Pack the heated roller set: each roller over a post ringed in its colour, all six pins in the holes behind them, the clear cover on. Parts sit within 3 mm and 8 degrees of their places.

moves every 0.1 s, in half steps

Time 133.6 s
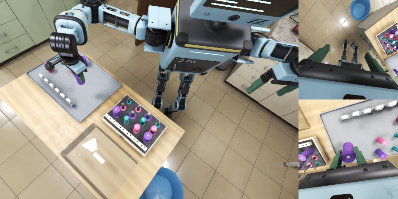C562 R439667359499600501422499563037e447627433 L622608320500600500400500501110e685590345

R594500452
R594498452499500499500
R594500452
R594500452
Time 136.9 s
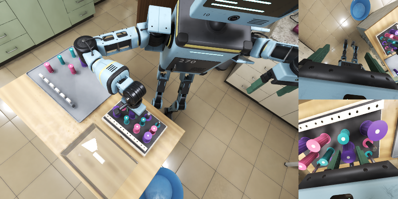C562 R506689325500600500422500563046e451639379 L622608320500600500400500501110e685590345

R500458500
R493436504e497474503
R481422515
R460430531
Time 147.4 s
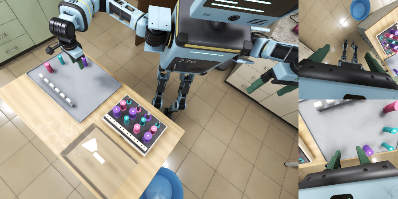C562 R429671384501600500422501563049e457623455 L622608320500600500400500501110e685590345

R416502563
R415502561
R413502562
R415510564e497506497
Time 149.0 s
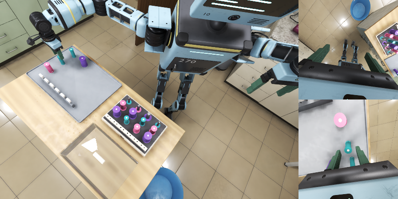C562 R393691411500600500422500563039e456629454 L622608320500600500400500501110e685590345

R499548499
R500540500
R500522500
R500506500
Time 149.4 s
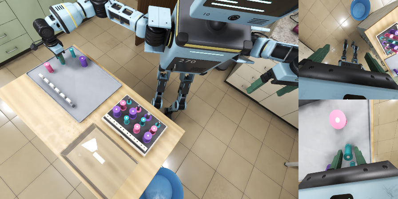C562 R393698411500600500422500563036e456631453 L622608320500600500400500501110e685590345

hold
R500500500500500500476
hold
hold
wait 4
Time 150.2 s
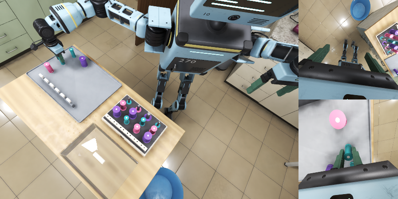C562 R393698411500600500422500563024e456631453 L622608320500600500400500501110e685590345

hold
R500496500
R500472500
R500444500
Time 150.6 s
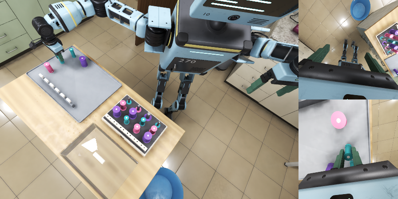C562 R393694411500600500422500563023e456630454 L622608320500600500400500501110e685590345

R503418500e505480506
R504402499e503478503
R519402488
R537410475
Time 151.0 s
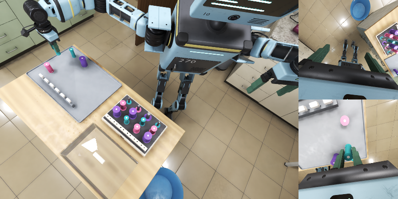C562 R396673409500600500422500563023e457625455 L622608320500600500400500501110e685589345

R561438458
R580466446
R591488439
R593498439
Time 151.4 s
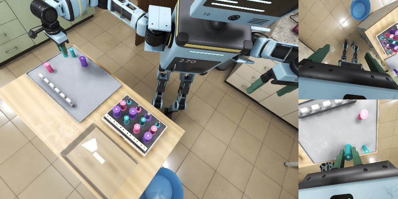C562 R413667398500600501422499563023e459621458 L622608320500600500400500501110e685590345

R593500439e501506501
R595502438e496510496
R594502436
R594500436
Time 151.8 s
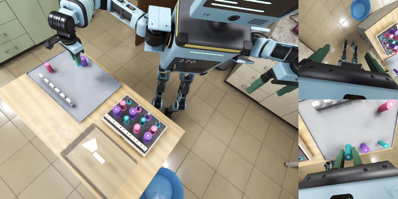C562 R430666386499600500422499563023e458622457 L622608320500600500400500501110e685590345

R594502436
R594502436e476504462
R592500438e473508452
R595500438e470506441
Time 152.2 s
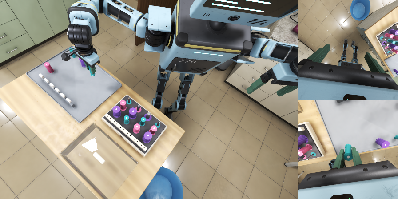C562 R453666371500600500422499563023e454622448 L622608320500600500400500501110e685590345

R595502438e468508429
R592500438
R592500438499500499500
R593500439
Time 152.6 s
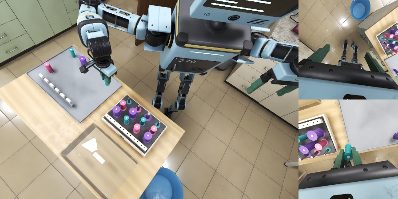C562 R473667357500600500422500563023e447624431 L622608320500600500400500501110e685590345

R593500439
R592500438
R591500439
R592500441
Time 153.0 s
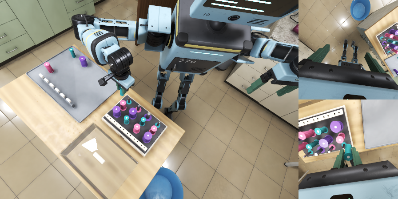C562 R493667344500600500422500563023e444629404 L622608320500600500400500501110e685590345

R593500439
R592500438e536520373
R592500438e547514379
R593498439e555512385
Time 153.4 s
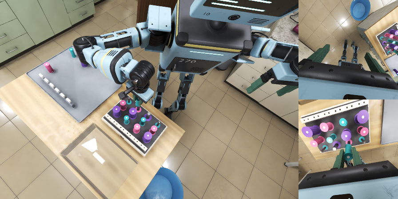C562 R511666332500600500422499563023e452635375 L622608320500600500400500501110e685589345

R592500441e559496398
R591502439e559474411
R588506442499500499500e562478422
R580514449e561496434
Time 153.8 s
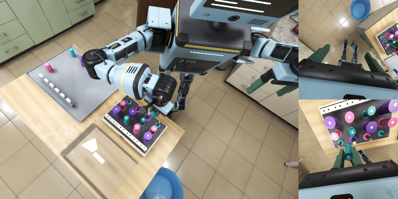C562 R533667318500600500422499563023e466632355 L622608320500600500400500501110e685590345

R557522462
R534530478
R513520491
R503508497
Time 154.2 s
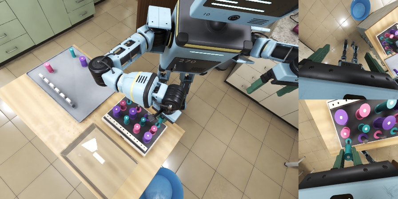C562 R539672313500600500422500563023e473634348 L622608320500600500400500501110e685590345

hold
hold
R499512501
R499526501
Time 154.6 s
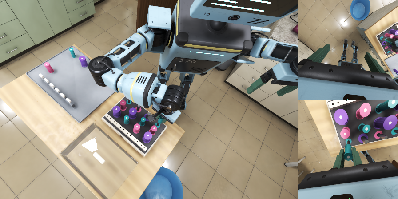C562 R539673313500600500422500563023e473634348 L622608320500600500400500501110e685590345

R500540500
R499546499
R499548499
R500546500
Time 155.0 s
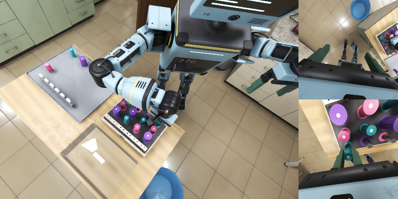C562 R539684313500600500422500563023e472639349 L622608320500600500400500501110e685590345

R500538500
R500528500
R500516500
hold
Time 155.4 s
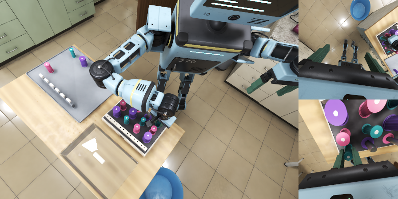C562 R539688313500600500422500563023e472642349 L622608320500600500400500501110e685590345

hold
hold
R500500500
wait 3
R500500500500500500510
R500500500500500500509
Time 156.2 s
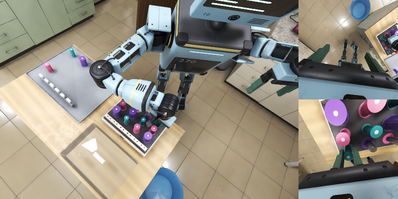C562 R539689313500600500422500563032e472642349 L622608320500600500400500501110e685590345

hold
hold
R500490500
R500468500
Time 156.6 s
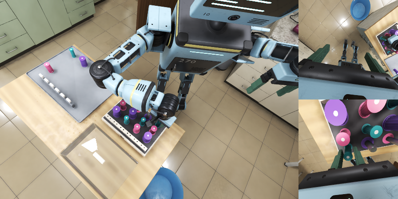C562 R539688313500600500422500563032e472642349 L622608320500600500400500501110e685590345

R496442504
R484424512
R466428528
R442454550
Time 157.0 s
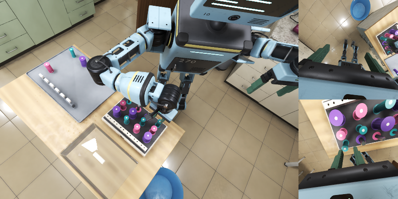C562 R536674316500600500422500563032e469636351 L622608320500600500400500501110e685590345

R423480564
R417494570
R417498570500500500504
R419500568
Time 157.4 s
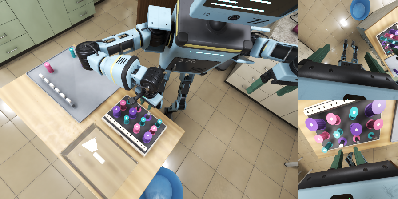C562 R518671331500600499422501563036e455634370 L622608320500600500400500501110e685590345

R417502570501500501505
R419502571
R419500571503500500504
R419500568
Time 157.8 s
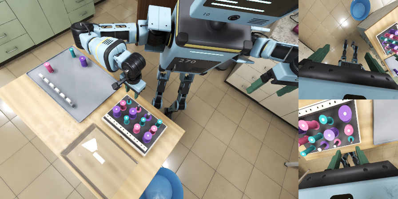C562 R501671346500600500422500563045e445631397 L622608320500600500400500501110e685590345

R419500568500502500505
R419500571e506482643
R417500570501500501505e516490637
R417500570e528492629
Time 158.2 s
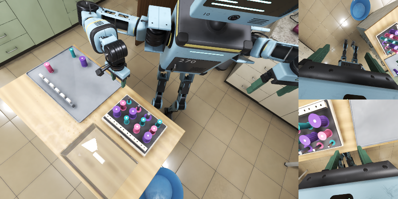C562 R483671362501600500422501563055e446627428 L622608320500600500400500501110e685590345

R417500570501500501505e538490619
R419500568e543498610
R419500568500500500504
R417500570
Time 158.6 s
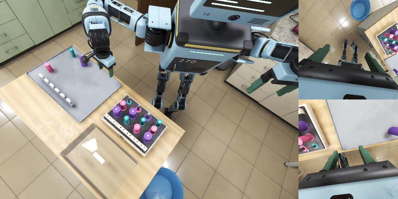C562 R468671375501600500422501563064e455626453 L622608320500600500400500501110e685590345

R417500570501500501500
R419500568e543506559
R419500568e539510549
R417502570e535508541
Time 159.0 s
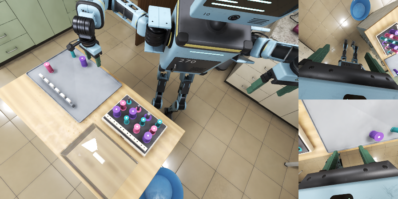C562 R448671392501600500422501563064e465627466 L622608320500600500400500501110e685590345

R417508570e530506533
R419518568e524508527
R428534560e519512521
R441554548e512516513
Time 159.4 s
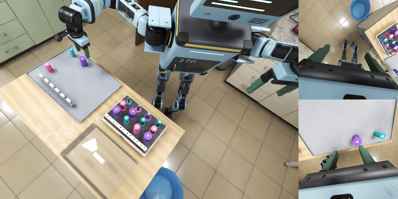C562 R431675407501600500422501563064e471629472 L622608320500600500400500501110e685589345

R460564534e507520505
R479558516
R493544504
hold
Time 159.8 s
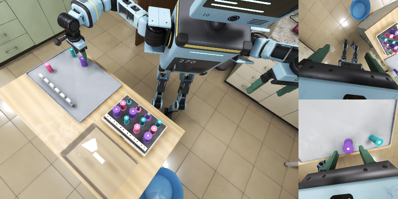C562 R425687412501600500422501563064e472632473 L622608320500600500400500501110e685590345

R501506499
hold
hold
R500522500500500500496
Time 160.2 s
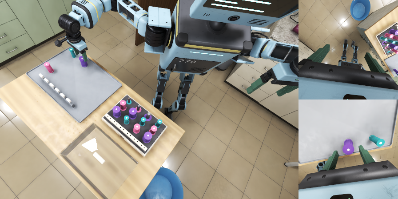C562 R426688412501600500422500563064e472632473 L622608320500600500400500501110e685590345

R500542500500500500486
R499546499
R500540500e500518500
R500524500
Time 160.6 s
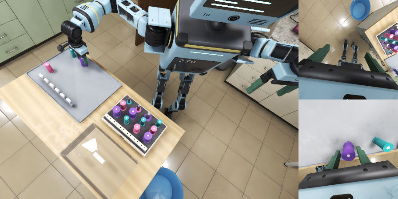C562 R426697412501600500422500563050e471635472 L622608320500600500400500501110e685590345

hold
hold
R500500500500500503476
hold
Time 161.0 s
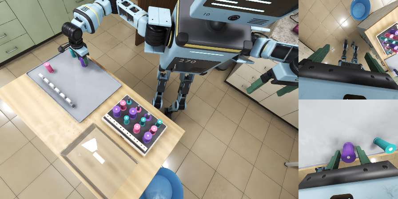C562 R426698411500600500422500563050e471636473 L622608320500600500400500501110e685590345

R500500500500500500500
hold
R500494500
R500472500
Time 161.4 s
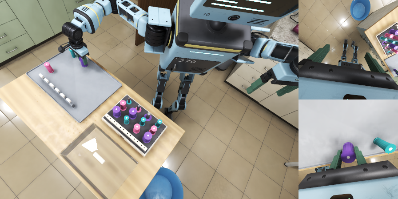C562 R426698411500600500422500563037e471635473 L622608320500600500400500501110e685590345

R500448500
R503422500e501478501
R504406499e500476500
R513402488e496472496
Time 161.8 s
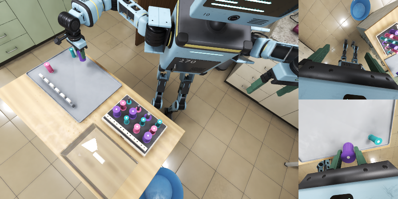C562 R426682411500600500422500563037e472631473 L622608320500600500400500501110e685590345

R528410474e491468490
R550436457e488478487
R568462441e482486484
R577484433e477492478
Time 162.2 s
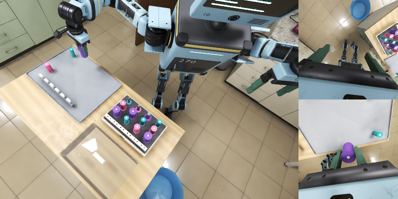C562 R436667403499600500422499563037e469626470 L622608320500600500400500501110e685590345

R580496430e472492469
R581502429e466494460
R581500429e461496454
R581500429e457496444
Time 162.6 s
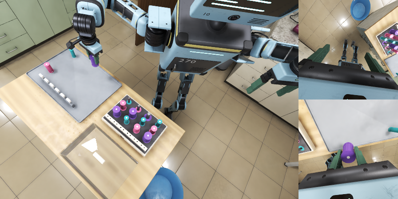C562 R451667389499600501422499563037e462624462 L622608320500600500400500501110e685589345

R583502430e455496433
R581502429e451500420
R581500429
R580500430
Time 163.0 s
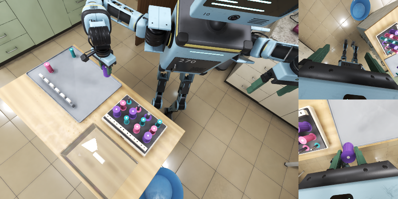C562 R471667372499600501422499563037e452624445 L622608320500600500400500501110e685589345

R580500430499500499500
R583500430
R583500430
R580500430
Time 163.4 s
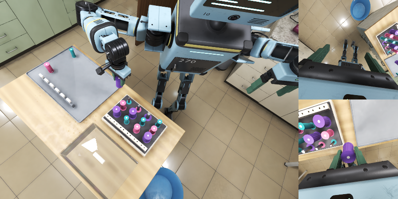C562 R488667357499600500422499563037e444626418 L622608320500600500400500501110e685590345

R580500430
R580500430499500499500
R581500429e529524365
R583500430e540518372
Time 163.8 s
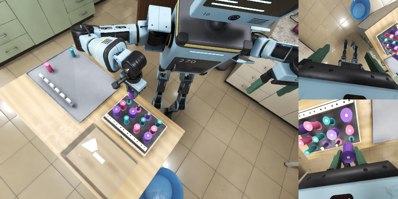C562 R505667341500600500422500563037e448633387 L622608320500600500400500501110e685590345

R581500432e550512382
R575506434e552514399
R568514441
R549526458
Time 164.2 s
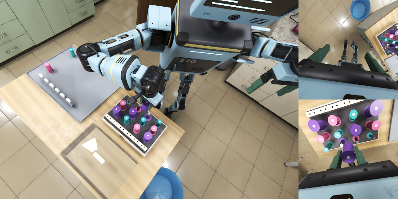C562 R522669327499600500422499563037e459636364 L622608320500600500400500501110e685590345

R529528476
R512518489
R503506497
hold
